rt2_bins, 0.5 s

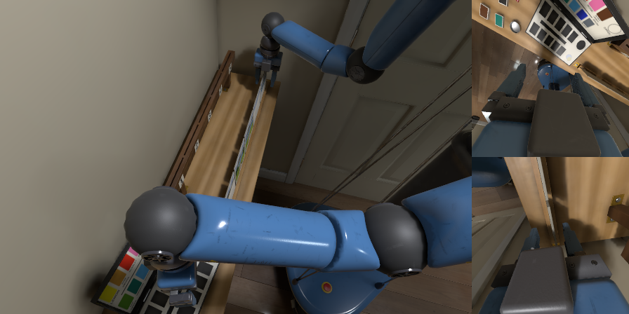R 336 -515 69, 0 0 -100, 94 -35 0, 49. L 610 188 252, 0 0 -100, 0 -100 0, 94. Base. Camera 547 301 758, -8 -56 -82, -99 10 3

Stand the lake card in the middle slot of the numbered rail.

0 129 127 127 126 129 131 255 128 128 128 128 128 128 0 128 128 128
